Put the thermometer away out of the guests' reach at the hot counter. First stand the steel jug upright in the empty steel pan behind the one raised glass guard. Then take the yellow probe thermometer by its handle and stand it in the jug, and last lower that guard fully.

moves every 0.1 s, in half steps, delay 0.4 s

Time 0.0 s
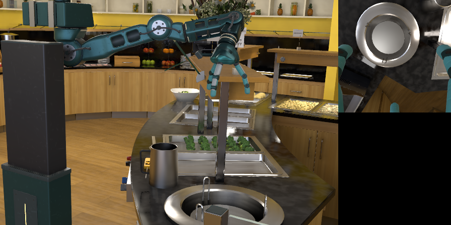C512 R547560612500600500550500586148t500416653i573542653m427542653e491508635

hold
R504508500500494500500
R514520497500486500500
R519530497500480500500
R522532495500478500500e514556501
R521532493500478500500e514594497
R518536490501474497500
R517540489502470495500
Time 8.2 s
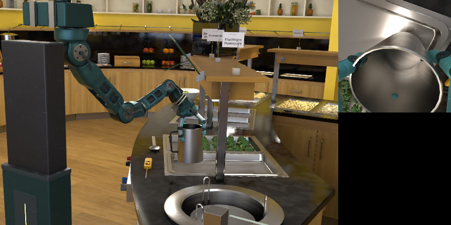C512 R528631725520598502403519514105t500441652i558534653m451528652e451597682

R499538498i445473486m551478482
R498526496t500532496i445473486m551478482
R499512498i445473486m551478482
Ri445473486m551478482
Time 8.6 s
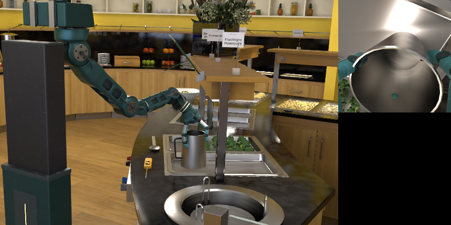C512 R532642732520598503403520510105t500441652i558534653m451528652e454591687

Ri444473486m551478482
Ri444474486m551478482
Ri444474486m551478482
R497502499t500516500i470486499m528488496
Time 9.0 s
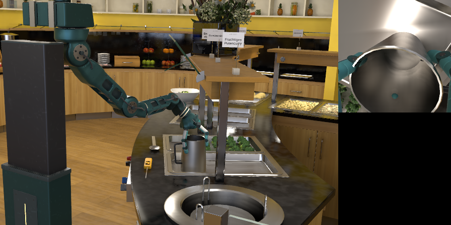C512 R532647732520598503403520511105t500441652i558534653m451528652e454592687

Rt500501500i500500501m500500501
R497500499t500499500i501500500m499500500
Rt500499500i501501500m499501500
Rt500499500i501501500m499501500
Rt500499500i502501500m499501500
Rt500491500i507504500m489506500
R500498500t500484500i511506500m485509500
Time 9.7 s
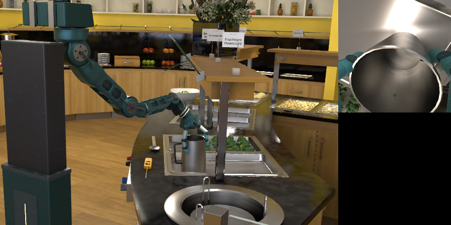C512 R532647731520598503403520511111t500438652i560535653m449529653e454592687

R500488500t500485500i508505500
R500472500t500493500i502501500
R500454500t500501500i498499499
R500434500i497498500
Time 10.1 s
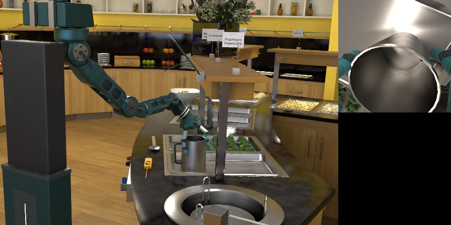C512 R532647731520598503403520511124t500431652i566538653m442533653e454592686

R500428500i497498500
R500434500
R500454500
R500480500
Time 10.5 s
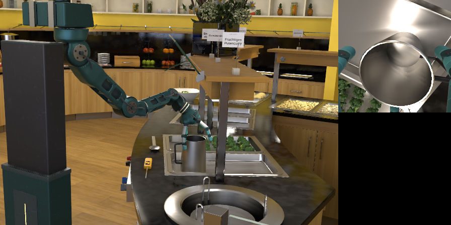C512 R532640731521598503403520511140t500422652i569540653m433538653e454592686

hold
hold
R479492502501498502500t500502501i498499500m501499500
R452482503499498503500t500508501i493496500m506496500
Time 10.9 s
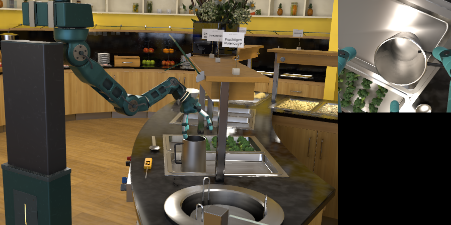C512 R532628731521598503403520511138t500422652i567539653m433538653e455590688

R428480505497498504500t500511500i490494499m509495499
R413480504496498505500t500510500i491495500m509495500
R403490502496498505500t500506500i490494500m509495500
R402502501497496504500t500504500i495497500m504498500
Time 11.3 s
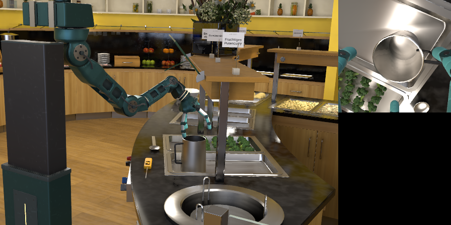C512 R528626732520598504402520510135t500424653i566538653m434538653e455591687

R404518500498496505500t500505500i496498500m504498500
R407530500498496508500t500499500m501499500
R411542500498496508500t500506500i485492499m514492499
R418552499499494510500t500500499i499499500m501499500
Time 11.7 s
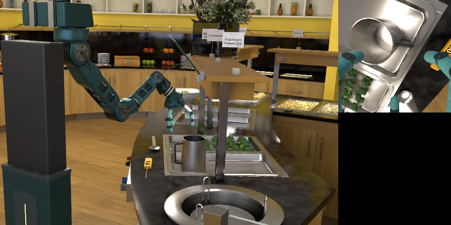C512 R509623733518598502402518508109t500435653i553531653m446531653e445597687

R427562496498494513500t500502500i501500500m501499500
R440570489498496513500t500501500i506504500m495503500
R457574480498498513500m498501500
R474572473498498513500
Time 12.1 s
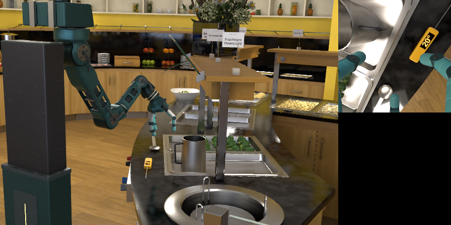C512 R489630733513599501401513504094t500440653i545526652m453527652e434605683

R488558474499498510500
R497538481501500506500
R499520489
hold
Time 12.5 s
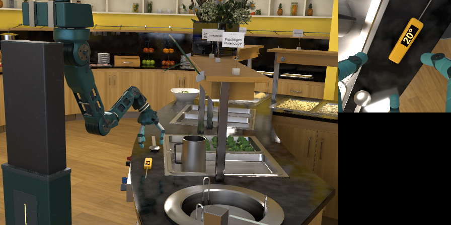C512 R477646730504600500400504501100t500441653i550529652m450529653e427610676

hold
hold
R500516500t500506500i495497500m505497500
R499534498t500512500i490494500m509495500
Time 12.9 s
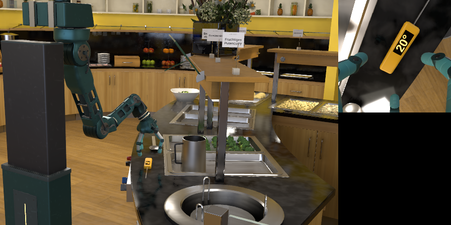C512 R476653726500600500400500501100t500441653i550529652m450529653e425612672

R499544498t500511500i489494500m510494500
R499546498500498500500t500511500i489494500m510494500
R500540500t500511500i490494500m510494500
R500530500t500512500i490494500m511494500
R500516500t500512500i490494500m511494500
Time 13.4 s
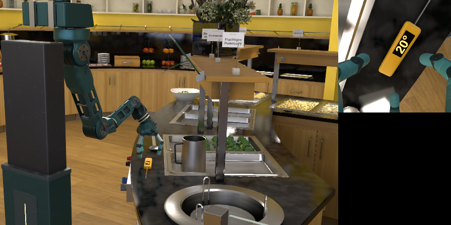C512 R476657726500600500400500501089t500447653i546526652m454527653e425613671

Rt500513500i490494500m511494500
Rt500504499i496498499m505497499
Rt500514494i482490492m518490492
Rt500527487i468481481m532481481
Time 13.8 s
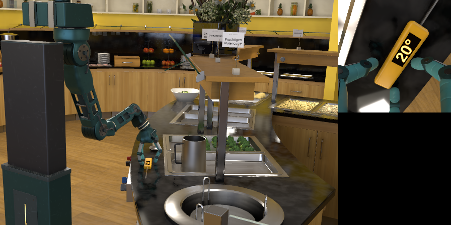C512 R476665726500600500400500500060t500462653i533519652m466519653e424613670

Rt500535481i462478473m537478474
Ri468481477m532482477
Ri474484481m526484481
Ri477487483m523487483
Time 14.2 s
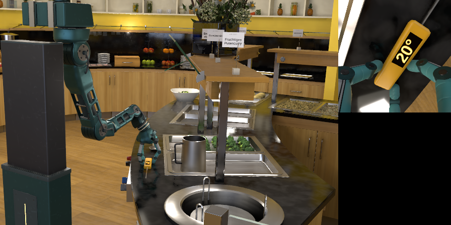C512 R476666726500600500400500500044t500469652i526515652m474515652e424613670

Rm521488484
hold
hold
R502482499
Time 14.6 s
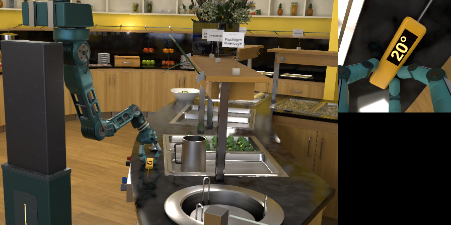C512 R476666726500600500400500500026t500462653i512507646m489507646e424613670

R502462499
R501448502
R500448500
R500466500
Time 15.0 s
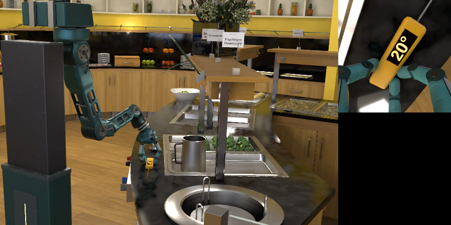C512 R476665726500600500400500500026t500462653i512507646m489507646e424613670

R500486500
hold
hold
R513478507507504496500
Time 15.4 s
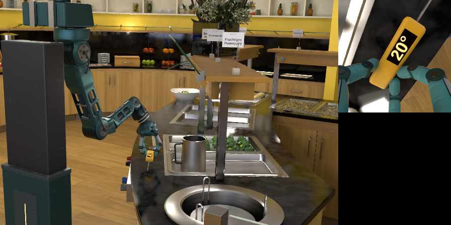C512 R476655726500600500400500500026t500462653i512507646m489507646e425613670

R526454511516508491500
R539436513523512488500
R544428515527514487500
R549424515529516487500
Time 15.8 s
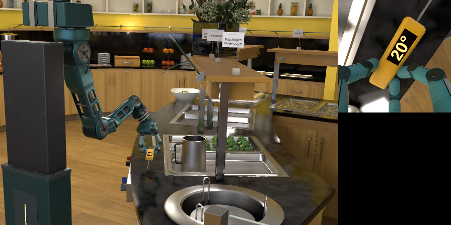C512 R476654726500600501400500500026t500462653i512507646m489507646e425613671

R551424514529516487500
R551422514531516486500
R551420514531516486500
R549416515529516487500
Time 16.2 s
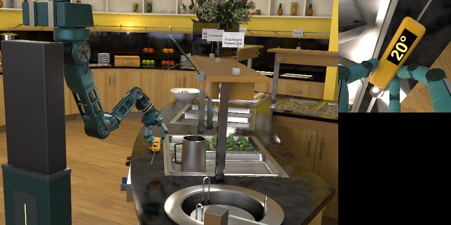C512 R485640730510598518401508511026t500462653i512507646m489507646e427612671

R549412515529514487500
R547412515530516484500i478486482m520487484
R546412518529516482500
R547414520527516483500
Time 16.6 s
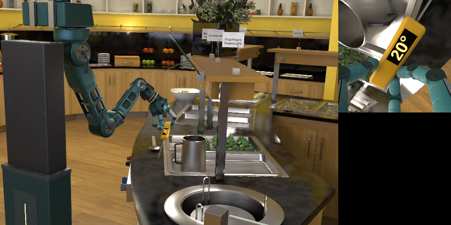C512 R497622733524589538404514525026t500462653i512507646m489507646e431610672

R545418521528516485500
R544430519530516484500i478486481m520487484
R545440516530514484500i478486481m520487484
R547452511533512485500i478486481m520487484
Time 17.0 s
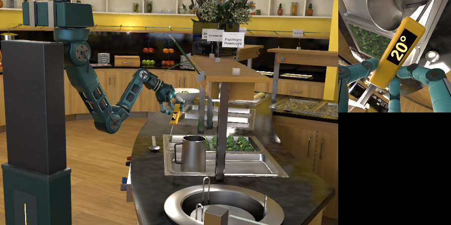C512 R508603737539576553410519540026t500462653i512507646m489507646e437607676

R547462507535510488500i479486482m520487485
R546474498534508491500i479486482m520487485
R545482494535506490500i479486481m520487484
R543496488536506492500i479486482m520487484
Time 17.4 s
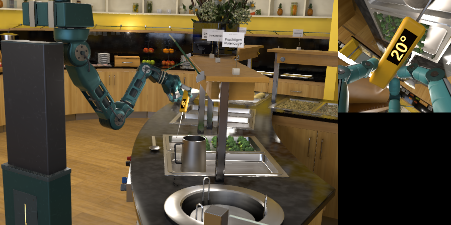C512 R518587742553557563418518554026t500462653i511507646m489506646e441604680

R540512485534504495500i479486482m520487484
R532546487525502496500i479486482m520487484
R520576491516502496500i479486482m520487484
R517596493i482487484m519487485
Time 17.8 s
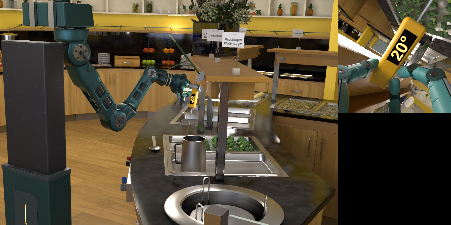C512 R529581741560535572422509562026t500462653i511507646m489506646e443604677

R517602498i482487484m518487485
R512600501i483487486m517488486
R506596499i483487486m517488486
R499584498t500543480i483487486m516487486
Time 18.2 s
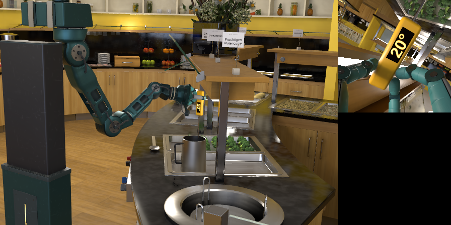C512 R534592739563520575423501564024t500461653i509505645m490506645e439609670

R496572497i483487486m516487486
R499552498i483487486m516487486
R504536498i484487486m516487486
R504518500i484487486m516487486
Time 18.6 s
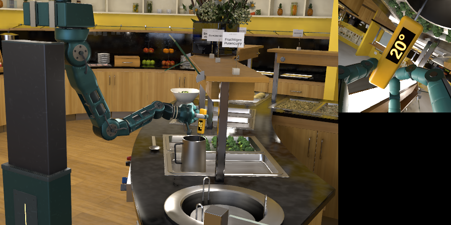C512 R537614739562521575423500564024t500461653i509505645m491505645e436611666

Ri484486486m516487486
Ri484486487m515486487
Ri484486487m515486487
R500508500t500534487i488490490m512490490
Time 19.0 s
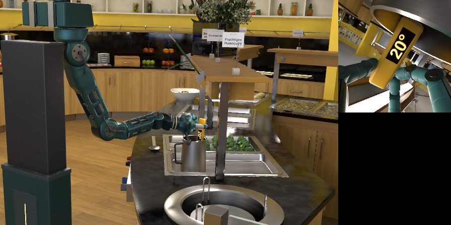C512 R537623739562520576423500564024t500461653i509505645m491505645e435611665

Rt500512497i496496497m504496497
R501506497t500499500i501500500m499500500
Rt500499500i501501500m499501500
Rt500499500i502501500m498501500
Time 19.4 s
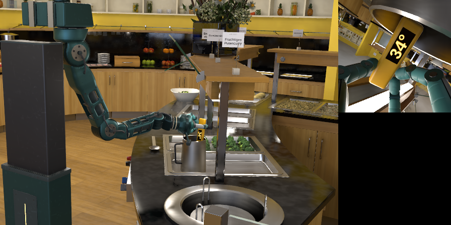C512 R536623739563520575423500564024t500461653i509505645m491505645e436611665

Rt500499499i503502500m498501500
Rt500496500i509505503m492505502
Rt500493499i523513506m478513505
Rt500496500i523513507m476514506
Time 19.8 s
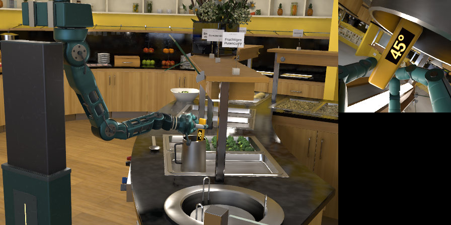C512 R536624739563520575423501564027t500458653i509505645m490506645e435611665

Rt500500499i516509504m484509504
Rt500504500i507504502
Rt500505500
Rt500505500m499500501
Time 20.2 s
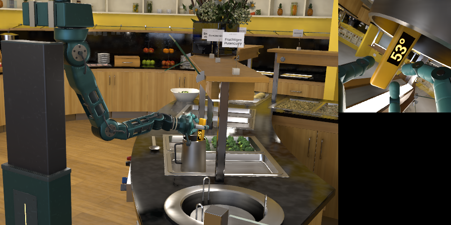C512 R537624739563521575423500564053t500452653i524514649m476514649e435611665

R500496500
R500494500
R498492501
R498490501
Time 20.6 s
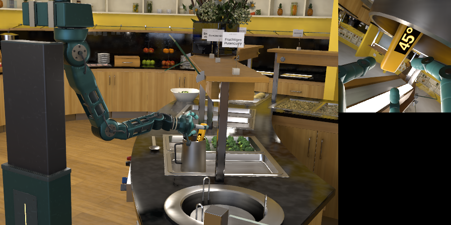C512 R537624739563521575423500564066t500456653i535520652m465520652e435611665

R500488500
R500488500
R500492500
hold
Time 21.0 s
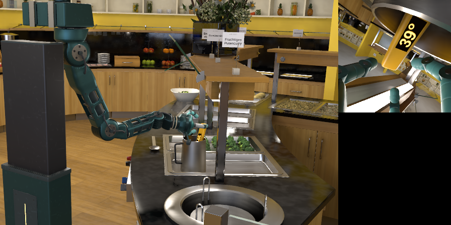C512 R536623739563521575423500564066t500459652i535520652m464521653e435611665

hold
R487494484
R473486467
R460474456497502499500
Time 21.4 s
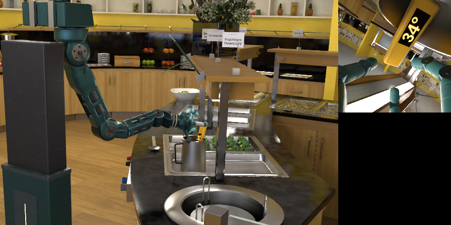C512 R536621739563521575423501564066t500459652i535520652m464521653e435611665

R450460454494502497500
R448444476484502491500
R454432502475504487500
R460428519471506484500
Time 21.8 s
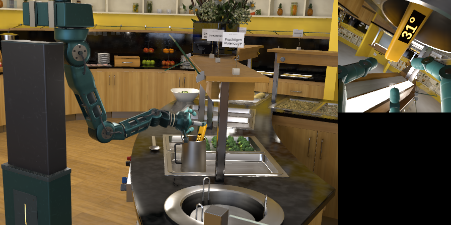C512 R533619734563521575423501564066t500459652i535520652m464521653e432613662

R466426525470508482500
R468424524468508483500
R467424523468506483500
R464426522470506482500
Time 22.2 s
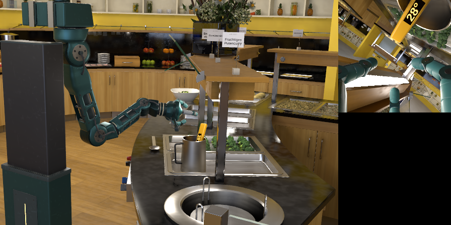C512 R522606730567527570426515565066t500459652i535520652m464521653e425616659

R461426521471508484500
R461426524469508485500
R461428524469506485500
R458428523469506485500
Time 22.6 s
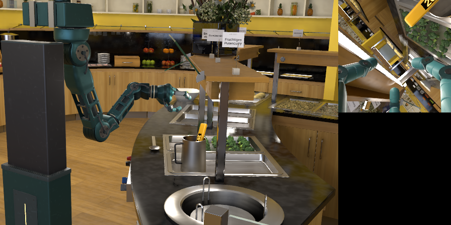C512 R515590735574533558433540562066t500459652i535520652m464521653e427614667

R455426522468508483500
R452426521470508482500
R451426522471508484500
R452424521469508485500
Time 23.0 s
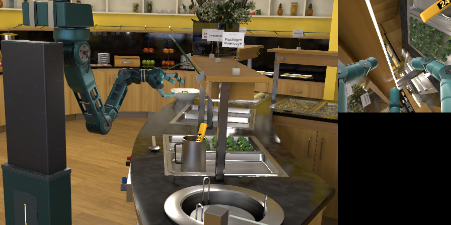C512 R506574740581537546442561554066t500459652i535520652m464521653e427609678

R455424522469508485500
R460424522469508485500
R466422521469510485500
R475420521469510485500
